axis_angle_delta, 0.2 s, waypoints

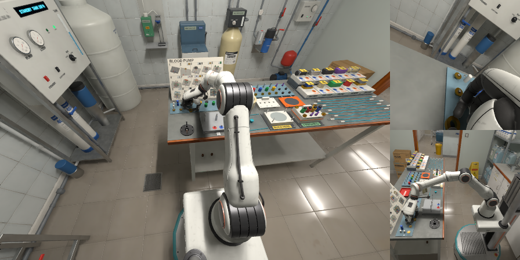R 756 97 9, 0 0 -100, 35 93 0, 9, tips 24 43 155, 25 86 157, 9 62 96, -14 57 85, -30 57 77. Base. Camera 19 148 671, 63 -7 -77, -11 -99 0

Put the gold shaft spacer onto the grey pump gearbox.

position: -0.2 -0.3 1.8; gripper: 0.0; thumb: 0.1 0.4 -0.1; index: 0.1 -0.4 -0.2; middle: 0.0 0.0 -0.4; ring: -0.1 0.1 -0.4; little: 0.0 0.1 -0.2
base: 0.0 0.0 0.0
